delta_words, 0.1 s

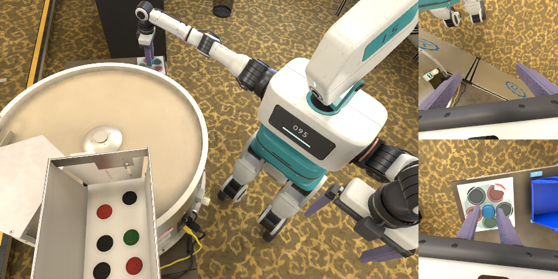R -207 925 1030, 0 100 0, -10 0 -100, 38. L 335 576 137, 0 100 0, 74 0 -67, 128. Base. Camera 975, 8 84 53, 100 -9 0

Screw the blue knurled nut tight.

R right 0 ccw 26 L right 0 B500500500
